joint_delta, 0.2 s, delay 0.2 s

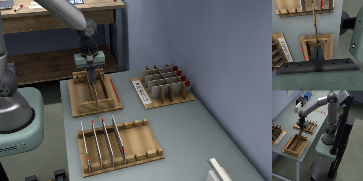R joints -12 2 -2 136 -1 42 101, 356 57 159, 0 -1 -100, -100 0 0, 2. Torso joints 514. Base. Camera 274 -819 725, 24 78 -58, 96 -29 1

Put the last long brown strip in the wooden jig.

R408501586509500492678498
